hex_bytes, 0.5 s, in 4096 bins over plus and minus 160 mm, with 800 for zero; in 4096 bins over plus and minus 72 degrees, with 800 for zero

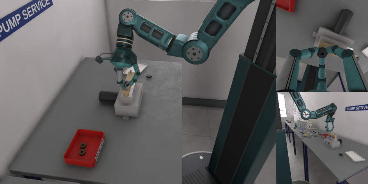R -65 527 727, 0 100 0, 32 0 95, 23, tips 0 -19 152, 18 10 152, -16 9 152. Base. Camera 687, -2 62 78, 100 3 0

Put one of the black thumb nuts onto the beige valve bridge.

8028038737F7805ADCF1D8008008007F37F67F5800800800800800800
